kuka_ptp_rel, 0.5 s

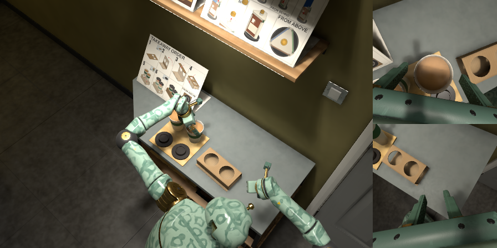R joints 120 9 -75 107 -127 101 14, 489 96 225, 26 37 -89, 82 -58 0, 36. L joints 68 101 -44 98 -96 83 -50, 499 547 147, 36 -17 -92, -42 -91 0, 110. Torso joints 111. Base. Camera -121 -254 1615, 33 46 -82, 81 -59 -1

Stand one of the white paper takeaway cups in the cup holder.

L: PTP_REL {A1 -2.16, A2 -2.24, A3 -5.09, A4 0.24, A5 1.02, A6 -9.11, A7 3.25}
L: GRIP(110.0)
